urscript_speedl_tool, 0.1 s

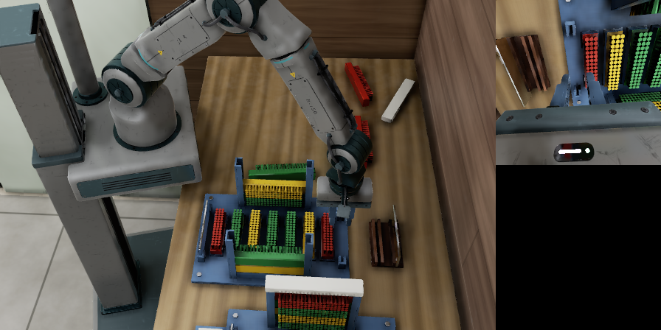R 160 1039 745, 0 100 0, -100 0 8, 24. Base. Camera 1928, -3 75 66, 100 4 0

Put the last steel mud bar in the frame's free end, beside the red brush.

speedl(in_tool([-0.014, -0.216, -0.030, 0.00, 0.00, 0.00]), a=5)
rq_move(201)
set_base([0.000, 0.000, 0.00])
